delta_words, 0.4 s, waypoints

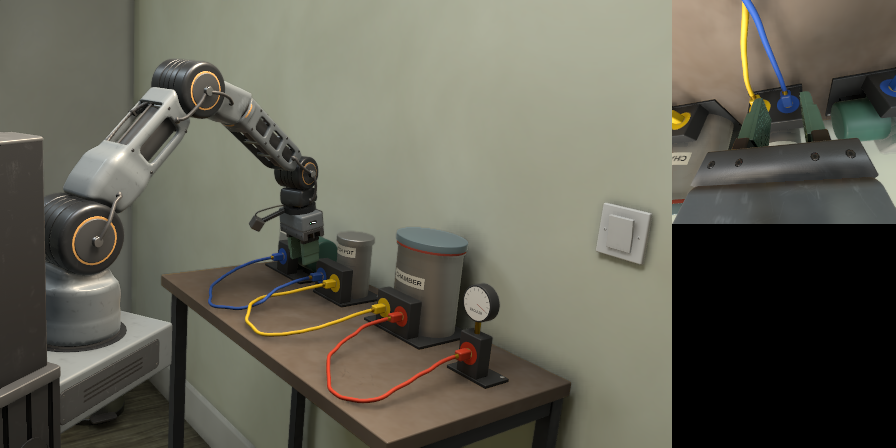R -37 426 1488, 15 98 11, -58 0 82, 39. Base. Camera 530, 2 23 97, 100 -8 0

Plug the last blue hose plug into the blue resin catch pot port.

R left 56 up 79 near 39 tipnear 2 tipleft 3 open 31 B500500500
